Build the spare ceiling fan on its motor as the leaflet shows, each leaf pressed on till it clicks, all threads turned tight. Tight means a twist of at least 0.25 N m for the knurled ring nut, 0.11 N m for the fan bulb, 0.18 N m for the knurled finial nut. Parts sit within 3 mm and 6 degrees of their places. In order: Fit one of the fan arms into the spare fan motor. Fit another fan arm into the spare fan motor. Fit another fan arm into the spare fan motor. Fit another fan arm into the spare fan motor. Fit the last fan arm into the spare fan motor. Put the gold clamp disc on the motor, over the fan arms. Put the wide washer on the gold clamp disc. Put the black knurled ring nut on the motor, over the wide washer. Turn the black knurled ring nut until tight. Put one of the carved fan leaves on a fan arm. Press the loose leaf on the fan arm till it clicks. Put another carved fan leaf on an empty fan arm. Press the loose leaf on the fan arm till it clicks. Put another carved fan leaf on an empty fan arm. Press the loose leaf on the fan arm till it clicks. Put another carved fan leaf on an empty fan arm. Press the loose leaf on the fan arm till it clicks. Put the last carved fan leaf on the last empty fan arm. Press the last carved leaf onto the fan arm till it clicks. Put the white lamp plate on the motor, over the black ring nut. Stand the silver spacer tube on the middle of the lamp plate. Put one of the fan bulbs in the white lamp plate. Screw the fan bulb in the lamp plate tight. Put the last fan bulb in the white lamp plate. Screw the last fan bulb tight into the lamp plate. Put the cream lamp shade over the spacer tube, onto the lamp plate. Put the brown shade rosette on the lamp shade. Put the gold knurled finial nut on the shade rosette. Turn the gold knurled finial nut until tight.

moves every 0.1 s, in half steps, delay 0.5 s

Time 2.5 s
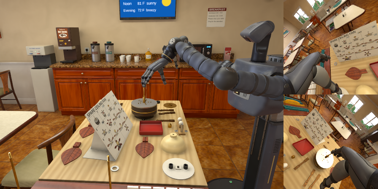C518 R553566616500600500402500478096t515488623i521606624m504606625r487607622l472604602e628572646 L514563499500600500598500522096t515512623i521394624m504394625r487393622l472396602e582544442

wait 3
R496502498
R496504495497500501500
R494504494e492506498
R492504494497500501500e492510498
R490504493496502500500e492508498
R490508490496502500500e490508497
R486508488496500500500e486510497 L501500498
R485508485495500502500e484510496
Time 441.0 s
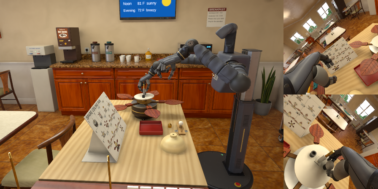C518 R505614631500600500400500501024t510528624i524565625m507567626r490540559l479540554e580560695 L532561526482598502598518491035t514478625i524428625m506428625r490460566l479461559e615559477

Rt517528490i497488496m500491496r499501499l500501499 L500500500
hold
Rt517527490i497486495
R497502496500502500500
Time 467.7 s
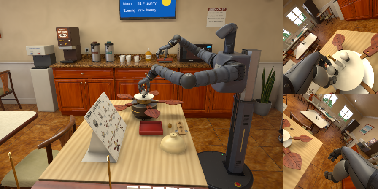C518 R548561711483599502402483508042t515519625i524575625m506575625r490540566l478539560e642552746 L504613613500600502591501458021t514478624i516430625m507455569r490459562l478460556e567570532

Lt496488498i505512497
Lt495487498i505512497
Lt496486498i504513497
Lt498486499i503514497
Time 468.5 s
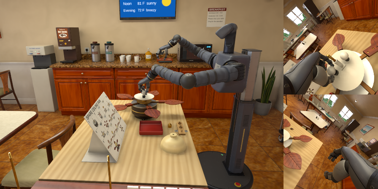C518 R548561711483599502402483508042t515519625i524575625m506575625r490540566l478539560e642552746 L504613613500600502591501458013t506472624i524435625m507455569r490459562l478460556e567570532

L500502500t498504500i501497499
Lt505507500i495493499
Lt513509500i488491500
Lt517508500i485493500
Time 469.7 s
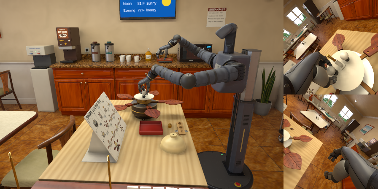C518 R548561711483599502402483508042t515519625i524575625m506575625r490540566l478539560e642552746 L503613613500600502591501458018t515476624i515432625m507455569r490459562l478460556e567570532

Lt495488498i505512497
Lt495487498i504513497
Lt496486499i503514497
Lt498486499i502514497
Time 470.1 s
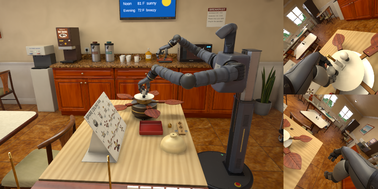C518 R548561711483599502402483508042t515519625i524575625m506575625r490540566l478539560e642552746 L503613613500600502591501458015t513474624i516433625m507455569r490459562l478460556e567570532

L501498498i500513497
Lt497499500i503502500
Lt496503500i504498500
Lt496504500i503497500
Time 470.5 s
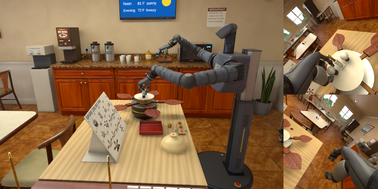C518 R548561711483599502402483508042t515519625i524575625m506575625r490540566l478539560e642552746 L503613613500600502591501458011t504471624i525436625m507455569r490459562l478460556e567570532

Lt501506500i498495500
Lt509509500i490492500
Lt516509500i485492500
Lt515506500i486495500
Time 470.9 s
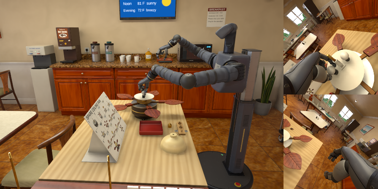C518 R548561711483599502402483508042t515519625i524575625m506575625r490540566l478539560e642552746 L504613613500600502591501458006t498468624i532439626m507455569r490459562l478460556e567570532

Lt510499499i492502499
Lt504492499i497509499
Lt501488498i500513498
Lt498489498i501512497
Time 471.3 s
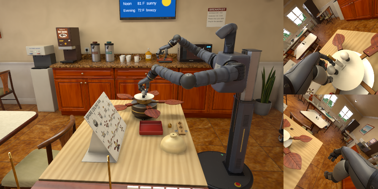C518 R548561711483599502402483508042t515519625i524575625m506575625r490540566l478539560e642552746 L504613613500600502591501458017t502476624i526432626m507455569r490459562l478460556e568570532

Li502511497
Lt497490498i504511497
Lt496489498i505511497
Lt495488498i505512497
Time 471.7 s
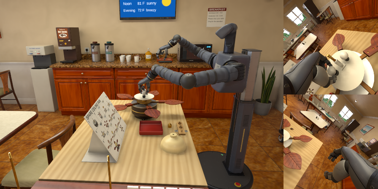C518 R548561711483599502402483508042t515519625i524575625m506575625r490540566l478539560e642552746 L504613613500600502591501458017t515475624i515432625m507455569r490459562l478460556e568570532

L500500500t496487498i505513497
Lt497486499i504513497
Lt498486499i502514497
Lt500486499
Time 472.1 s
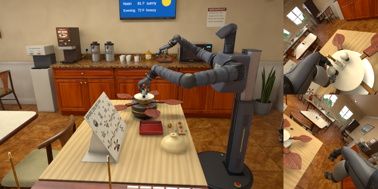C518 R548561711483599502402483508042t515519625i524575625m506575625r490540566l478539560e642552746 L504613613500600502591501458015t512475624i518433625m507455569r490459562l478460556e567570532

Lt497498500i503503500
Lt496501500i503499500
Lt496503500i504498500
Lt499505500i500496500
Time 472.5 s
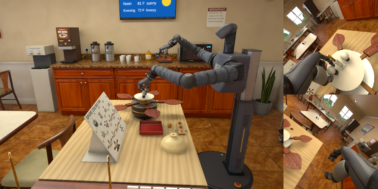C518 R548561711483599502402483508042t515519625i524575625m506575625r490540566l478539560e642552746 L503613613500600502591501458009t502470624i527437625m507455569r490459562l478460556e567570532

Lt507508500i494493500
Lt514509500i487492500
Lt517507500i485494500
Lt511502500i489499500
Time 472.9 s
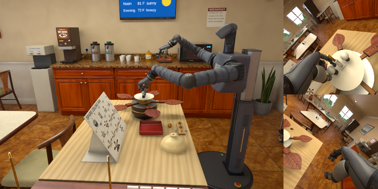C518 R548561711483599502402483508042t515519625i524575625m506575625r490540566l478539560e642552746 L503613613500600502591501458007t497469624i532439625m507455569r490459562l478460556e567570532

Lt506495499i495506499
Lt502489498i499512498
Lt501487498i501513497
Lt498490498
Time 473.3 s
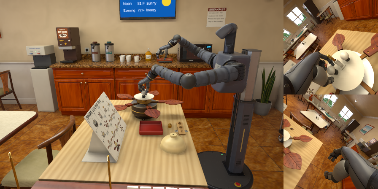C518 R548561711483599502402483508042t515519625i524575625m506575625r490540566l478539560e642552746 L503613613500600502591501458020t506477624i523430626m507455569r490459562l478460556e567570532

Lt497490498i503511497
Lt496489498i504511497
Lt496488498i506512497
Lt495487498i505512497
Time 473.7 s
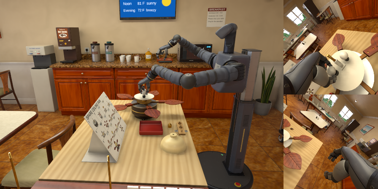C518 R548561711483599502402483508042t515519625i524575625m506575625r490540566l478539560e642552746 L503613613500600502591501458016t515475624i515433625m507455569r490459562l478460556e567570532

Lt496486498i505513497
Lt497486499i503514497
Lt499486499i501514497
Li499513497
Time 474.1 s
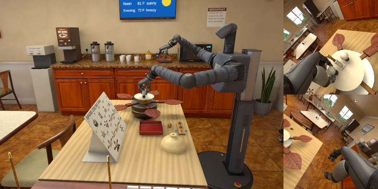C518 R548561711483599502402483508042t515519625i524575625m506575625r490540566l478539560e642552746 L503613613500600502591501458015t511474624i518434625m507455569r490459562l478460556e567570532

Lt497500500i503501500
Lt496503500i504498500
Lt497504500i502496500
L501502498t503507500i497494500
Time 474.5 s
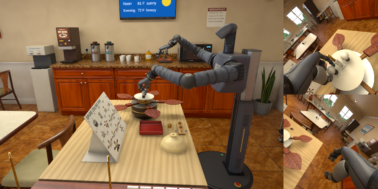C518 R548561711483599502402483508042t515519625i524575625m506575625r490540566l478539560e642552746 L503613613500600502591501458008t501469624i528438625m507455569r490459562l478460556e567570532

Lt511509500i489492500
Lt516508500i485493500
Lt514504500i487497500
Lt508498499i493503499
